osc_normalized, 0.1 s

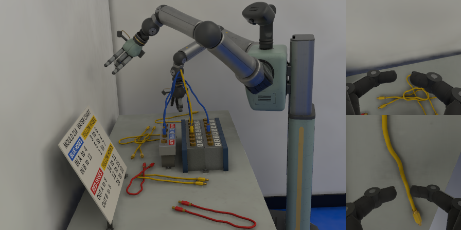R 557 -229 35, 0 0 -100, 46 -89 1, 17, tips 0 -19 129, 23 103 129, 0 16 131, -23 103 129. L 677 298 402, 71 0 -71, 0 -100 0, 17, tips 0 18 129, 23 -100 131, 0 -16 130, -23 -100 131. Base. Camera -75 1980 726, 28 -91 -30, -96 -27 -5

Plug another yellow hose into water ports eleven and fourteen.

[-0.066, -0.032, 0.074, 0.000, 0.000, 0.000, 0.73, 0.000, 0.000, 0.000, 0.000, 0.000, 0.000, 0.000, 0.000, 0.000, 0.000, 0.000, 0.000, 0.000, 0.000, 0.000, 0.000, 0.000, 0.000, 0.73, 0.000, 0.000, 0.000, 0.000, 0.000, 0.000, 0.000, 0.000, 0.000, 0.000, 0.000, 0.000, 0.000, 0.000, 0.000]
